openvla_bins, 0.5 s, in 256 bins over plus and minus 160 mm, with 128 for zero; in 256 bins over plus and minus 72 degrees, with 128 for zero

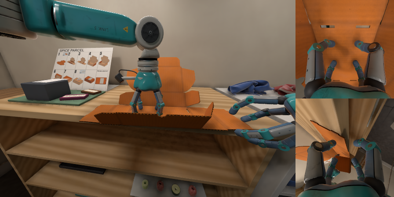R 237 65 241, -49 40 78, -74 28 -61, 59, tips 0 -36 123, 37 0 123, 0 36 123, -37 0 123. L 1 40 328, 0 94 34, -65 -26 72, 67, tips 0 40 123, 39 0 123, 0 -41 123, -41 0 123. Base. Camera 162, 0 -94 -33

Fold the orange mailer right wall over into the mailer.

128 100 137 130 132 128 120 128 128 128 128 128 128 128 128 128 128 128 128 128 128 128 128 128 128 144 128 128 128 129 128 128 128 129 128 129 128 128 128 128 128
